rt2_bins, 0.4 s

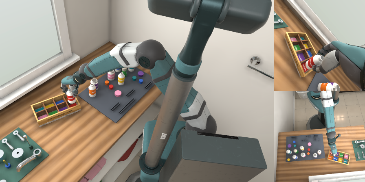R 309 592 131, 0 0 -100, 41 91 0, 33, tips 15 22 124, 24 71 125, 7 71 125. Base. Camera -402 282 1013, 67 -3 -75, 8 -99 11

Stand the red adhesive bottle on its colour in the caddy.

0 128 128 123 128 128 128 206 128 128 128 128 128 128 128 128 128 128 128 128
